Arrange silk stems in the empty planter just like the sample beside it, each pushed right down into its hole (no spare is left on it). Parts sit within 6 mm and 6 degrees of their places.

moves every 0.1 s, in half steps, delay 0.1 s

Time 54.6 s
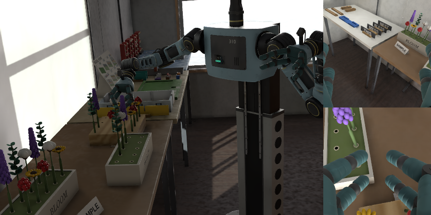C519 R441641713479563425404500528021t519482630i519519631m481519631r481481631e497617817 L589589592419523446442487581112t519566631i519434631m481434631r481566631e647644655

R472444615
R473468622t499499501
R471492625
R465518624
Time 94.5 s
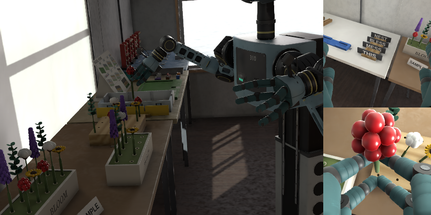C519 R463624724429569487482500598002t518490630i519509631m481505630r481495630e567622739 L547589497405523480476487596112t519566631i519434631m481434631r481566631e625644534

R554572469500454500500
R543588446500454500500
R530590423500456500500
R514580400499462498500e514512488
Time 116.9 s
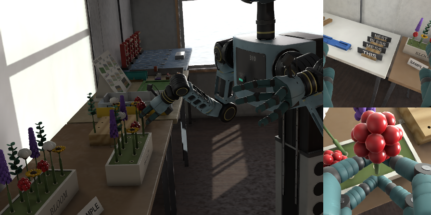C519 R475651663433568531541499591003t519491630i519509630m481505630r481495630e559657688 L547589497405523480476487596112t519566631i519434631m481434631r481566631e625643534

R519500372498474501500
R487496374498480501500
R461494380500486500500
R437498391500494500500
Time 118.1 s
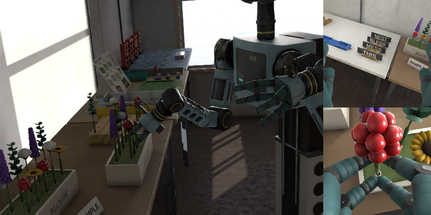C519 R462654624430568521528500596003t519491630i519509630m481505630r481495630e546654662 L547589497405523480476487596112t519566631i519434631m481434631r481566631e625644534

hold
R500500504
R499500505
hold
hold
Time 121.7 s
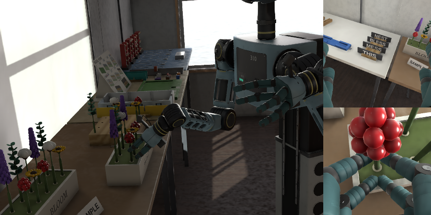C519 R463669624429568521528500596006t520489630i519511631m481508630r481494630e551656667 L547589497405523480476487596112t519566631i519434631m481434631r481566631e625644534

R539494524t499493501m500510500r500489500
R537496557500502500500
R535500588r500494500
R533500613t500499501m500503501r500497501e548506588
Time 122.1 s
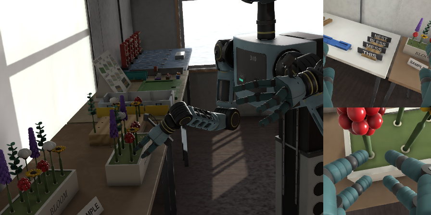C519 R470668629429568521528500596020t519482630i519518631m481517630r481483630e558657673 L547589496405523480476487596112t519566631i519434631m481434631r481566631e625644534

R530500624501502502500e550500598
R525498628501504502500e551492600
R519496630e550484596
R509494631501504502500e545478590
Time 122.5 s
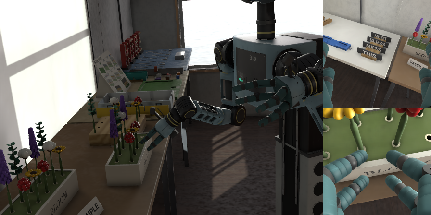C519 R475668650429568521529500596021t519481631i519518631m481519631r481481631e567656691 L547589497405523480476487596112t519566631i519434631m481434631r481566631e625644534

R497494631501504502500e536474583
R479492628e522474570
R462490623503504501500e503476558
R444488615503504501500e484482548
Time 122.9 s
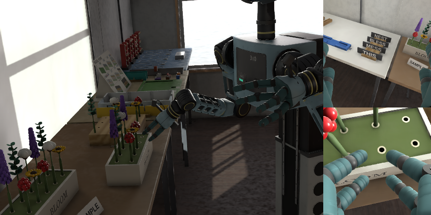C519 R475667670429567522530501595021t519481631i519518631m481519631r481481631e572653702 L547589497405523480476487596112t519566631i519434631m481434631r481566631e625644534

R431486609e468486541
R423486602501498502500e460486539
R419488600501494502500e456482539
R412494596501492502500e451482540
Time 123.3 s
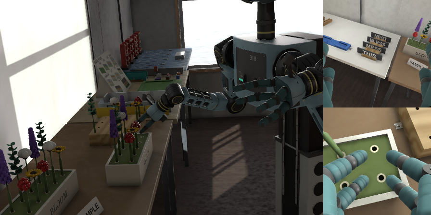C519 R461664691429567523530500595021t519481631i519519631m481519631r481481631e565649712 L547589497405523480476487596112t519566631i519434631m481434631r481566631e625644534

R410502593501494502500e444480535
R405512587501496502500e439482526
R402522582499496503500e435482519
R399528577e428484511
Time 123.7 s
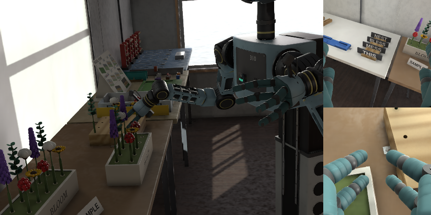C519 R447665705428567520527500596021t519481631i519519631m481519631r481481631e558646716 L547589497405523480476487596112t519566631i519434631m481434631r481566631e625644534

R400534571501500502500e424482504
R400536567501502502500e417482497
R402536563501504502500e415478489
R415528553
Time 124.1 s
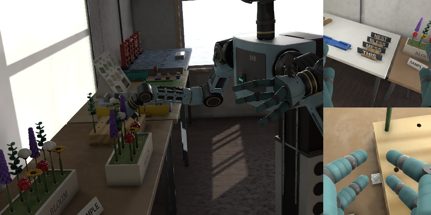C519 R427671720428566520527500596021t519481631i519519631m481519631r481481631e540642717 L547589497405523480476487596112t519566631i519434631m481434631r481566631e625644534

R431520540
R446510526
R456504516
R473500506
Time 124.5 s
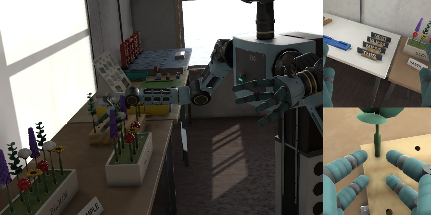C519 R414675727428566521528500596021t519481631i519519631m481519631r481481631e530638714 L547589497405523480476487596112t519566631i519434631m481434631r481566631e625644534

R488500503
hold
hold
hold
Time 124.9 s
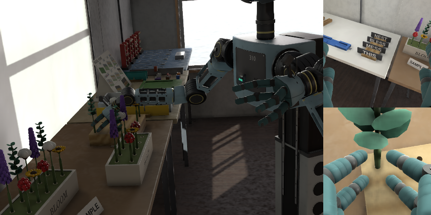C519 R412675728427566521528500596021t519481631i519519631m481519631r481481631e528638714 L547589497405523480476487596112t519566631i519434631m481434631r481566631e625644534

hold
hold
R502498496
hold
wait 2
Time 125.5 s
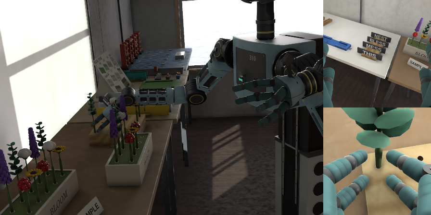C519 R412675727427566521528500596021t519481631i519519631m481519631r481481631e528638714 L547589497405523480476487596112t519566631i519434631m481434631r481566631e625644534

R499500503t500505500i500496501m500494500r500506500
R498498504
R498498504t500506500m500494500r500506500
Rt500506500i500494500m500494500r500506500
Rt500506500i500494500m500494500r500506500
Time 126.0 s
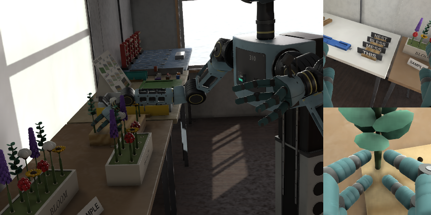C519 R411675728428566521528500596011t519487631i519514632m481513631r481487631e527638713 L547589497405523480476487596112t519566631i519434631m481434631r481566631e625644534

Rt500506500i500494500m500494500r500506500
Rt500501500i500499500m500494500r500506500
Rt500502499i500496498m500498499r500502499
Rt500508496i500486494m500490495r500510495
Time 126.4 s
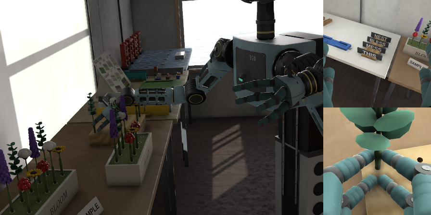C519 R411675728427566521528500596006t519490632i519512632m481507632r481493632e527638713 L547589497405523480476487596112t519566631i519434631m481434631r481566631e625644534

Rt500514493i500477489m500482489r500518489
Rt500518491i500473485m500477486r500523486
hold
hold
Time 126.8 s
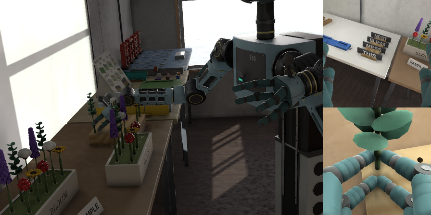C519 R411675728428566521528500596002t519492631i519510631m481505630r481495630e527638713 L547589497405523480476487596112t519566631i519434631m481434631r481566631e625644534

Rt500512494i500481490m500485492r500515492
Rt500507497i500488495m500492496r500508496
Rt500502499i500496499m500497499r500503499
Rt500499500i500501500m500501500r500499500
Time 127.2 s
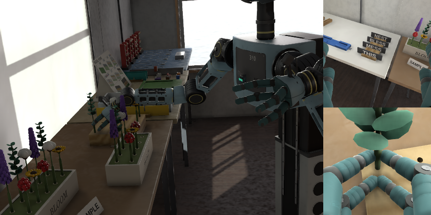C519 R411675728427566521528500596004t519491631i519511632m481506630r481494630e527638713 L547589497405523480476487596112t519566631i519434631m481434631r481566631e625644534

Rt500497500i500503500m500503500r500497500
Rt500496500i500505500m500505500r500495500
Rt500490500i500509499m500510500r500490500
Rt500492500i500506499m500510500r500490500
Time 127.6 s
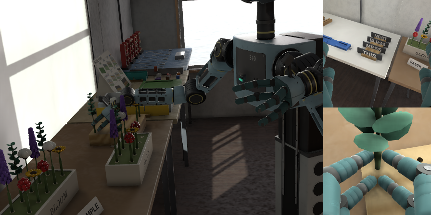C519 R411675728427566521528500596011t519488631i519515632m481510630r481491630e527638713 L547589497405523480476487596112t519566631i519434631m481434631r481566631e625644534

hold
Rt500499500m500504501r500495501
hold
hold
hold
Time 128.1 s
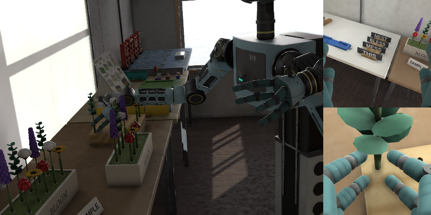C519 R411675728427566521528500596022t519481631i519520631m481519631r481481631e527638713 L547589497405523480476487596112t519566631i519434631m481434631r481566631e625644534

R506498499
R511498498
hold
R504500500
hold
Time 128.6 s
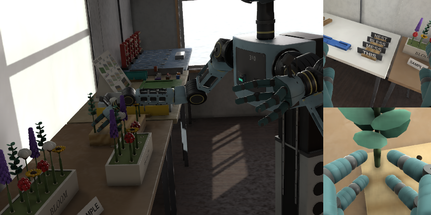C519 R412675728427566521528500596022t519481631i519520631m481519631r481481631e529638714 L547589497405523480476487596112t519566631i519434631m481434631r481566631e625644534

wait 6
R501498502
hold
hold
hold
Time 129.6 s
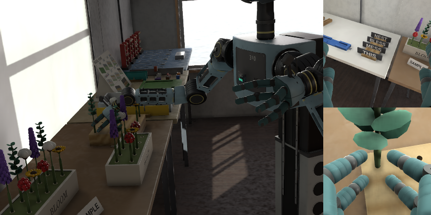C519 R412675728427566521528500596022t519481631i519520631m481519631r481481631e528638714 L547589497405523480476487596112t519566631i519434631m481434631r481566631e625644534

R500498500t500505500i500496500m500494500r500506500
R498498501
R498498501t500505500i500496500m500494500r500506500
Rt500505500i500496500m500494500r500506500
Rt500505500i500496500m500494500r500506500
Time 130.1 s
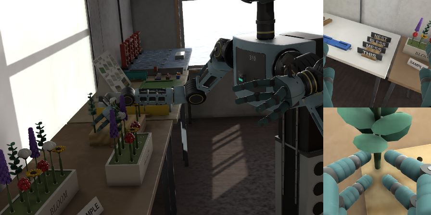C519 R411675728428566521528500596012t519487631i519515631m481512631r481487631e528638713 L547589497405523480476487596112t519566631i519434631m481434631r481566631e625644534

Rt500505500i500496500m500494500r500506500
Rt500505500i500496500m500494500r500506500
Rt500501500i500498500r500505500
Rt500506497i500491496m500491495r500509495
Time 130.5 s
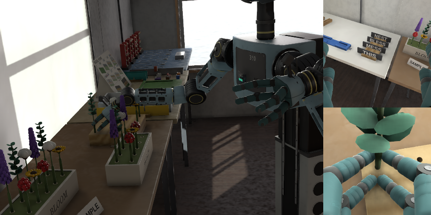C519 R411675728427566521528500596006t519491632i519513631m481507632r481493632e528638713 L547589497405523480476487596112t519566631i519434631m481434631r481566631e625644534

Rt500512494i500482491m500483490r500517490
Rt500516491i500475486m500476484r500524484
Ri500476487r500523486
Rt500516492m500477486
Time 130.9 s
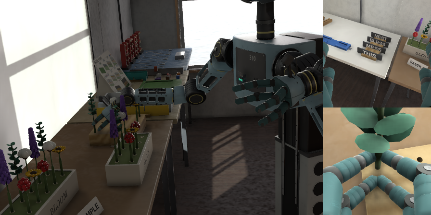C519 R411675728428566521528500596002t519493630i519511630m481505630r481495630e528638713 L547589497405523480476487596112t519566631i519434631m481434631r481566631e625644534

Ri500476487
hold
R501496502t500509496i500484493m500485492r500515492
R501482502t500506498i500489496m500490495r500510495
R503468501
R503456501
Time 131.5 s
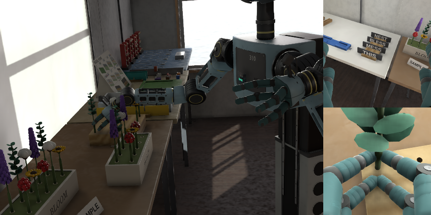C519 R411674728428566521528500596003t519492630i519511630m481505630r481494630e528638714 L547589497405523480476487596112t519566631i519434631m481434631r481566631e625644534

R502452499
R502452499t500509496i500486494m500487494r500513494
R502450499t500511495i500484492m500485492r500515492
R503452498e497488515
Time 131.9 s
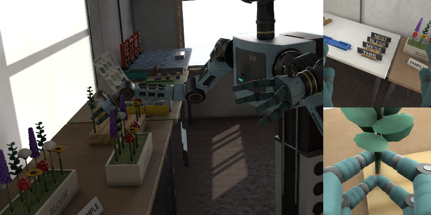C519 R411665728427566521528500596003t519492631i519511631m481505630r481494630e527636715 L547589497405523480476487596112t519566631i519434631m481434631r481566631e625644534

R510452494500496500500t500507497i500489495m500490495r500510495
R526448481500488500500
R543438466500480500500
R560430452500470500500t500508496i500488495m500488494r500512494
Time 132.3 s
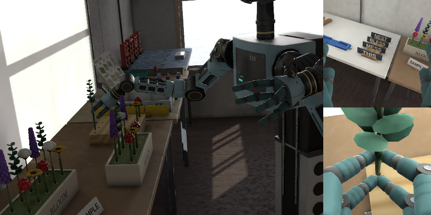C519 R413656726427566518524500597003t519492631i519511630m481505630r481494630e530635720 L547589497405523480476487596112t519566631i519434631m481434631r481566631e625644534

R574428444500464500500t500510496i500485494m500486493r500514493
R585434440500460500500t500511495i500483492m500483491r500517491
R593444437500458500500t500513494i500480491m500481490r500519490
R600462438500458500500t500514493i500478489m500479488r500521488
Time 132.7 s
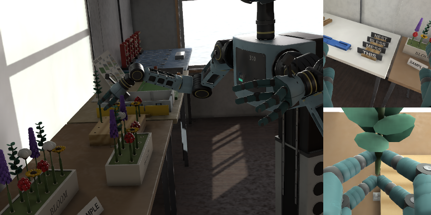C519 R424646717424565505506500600003t519492631i519511631m481505630r481494630e538634725 L547589497405523480476487596112t519566631i519434631m481434631r481566631e625644534

R606482439499456498500t500515492i500476487m500477486r500523486
R608504438499456498500e588514505
R603520438499458498500e590514499
R586542437500464500500e580514491
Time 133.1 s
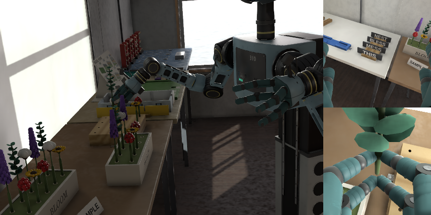C519 R444642704426565483477499597002t519493630i519511630m481505630r481495630e555637727 L547589497405523480476487596112t519566631i519434631m481434631r481566631e625643534

R565558440499470498500
R537562451499478498500
R518554467
R505536481498494501500t499510495i500483491m500484491r500516491
